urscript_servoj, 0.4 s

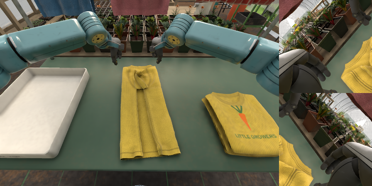R joints 101 23 -86 77 54 -60 47, 706 -83 97, 14 -1 -99, 96 25 13, 32, tips 15 23 124, 21 70 125, 4 71 125. L joints 103 27 -88 81 57 -63 51, 692 107 99, 9 0 -100, -98 18 -9, 32, tips 15 -24 124, 21 -70 125, 4 -71 125. Torso joints 187. Base. Head 0 50. Camera 199 0 435, 64 0 -77, 0 -100 0
servoj([1.7596, 0.3984, -1.5036, 1.3405, 0.9393, -1.0447, 0.8178]) # right
rq_move(169) # right
set_thumb([0.015, 0.023, 0.124]) # right
set_index([0.021, 0.070, 0.125]) # right
set_middle([0.004, 0.071, 0.125]) # right
servoj([1.7918, 0.4643, -1.5330, 1.4087, 0.9881, -1.0952, 0.8941]) # left
rq_move(170) # left
set_thumb([0.015, -0.024, 0.124]) # left
set_index([0.021, -0.070, 0.125]) # left
set_middle([0.004, -0.071, 0.125]) # left
set_torso([0.187])
set_base([0.000, 0.000, 0.0000])
set_head([-0.0003, 0.8737])

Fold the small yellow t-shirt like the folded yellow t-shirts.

servoj([1.7458, 0.3737, -1.5009, 1.2731, 0.9717, -1.0144, 0.7563]) # right
rq_move(189) # right
set_thumb([0.016, 0.030, 0.123]) # right
set_index([0.021, 0.065, 0.124]) # right
set_middle([0.004, 0.069, 0.124]) # right
servoj([1.7737, 0.4286, -1.5337, 1.3440, 0.9931, -1.0679, 0.8619]) # left
rq_move(190) # left
set_thumb([0.016, -0.031, 0.123]) # left
set_index([0.021, -0.066, 0.124]) # left
set_middle([0.004, -0.069, 0.124]) # left
set_base([0.000, 0.000, -0.0003])
set_head([-0.0003, 0.8720])
